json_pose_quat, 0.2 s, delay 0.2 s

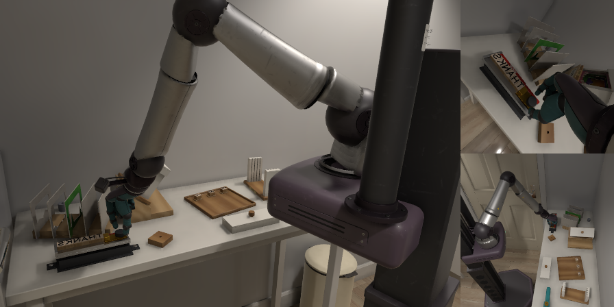R 535 274 72, -1 -1 -100, 100 7 -1, 19, tips 15 23 124, 15 70 125, 6 43 74, -10 40 66, -21 39 60. Base. Camera -237 653 533, 67 -68 -29, -70 -71 4
{"arm": {"position": [0.535, 0.274, 0.072], "rotation": [0.001, 0.682, 0.732, -0.006], "gripper": 0.019, "thumb": [0.015, 0.023, 0.124], "index": [0.015, 0.070, 0.125], "middle": [0.006, 0.043, 0.074], "ring": [-0.010, 0.040, 0.066], "little": [-0.021, 0.039, 0.060]}, "base": [0.000, 0.000, 0.000]}

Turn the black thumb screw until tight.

{"arm": {"position": [0.535, 0.279, 0.074], "rotation": [0.000, 0.451, 0.892, 0.000]}}
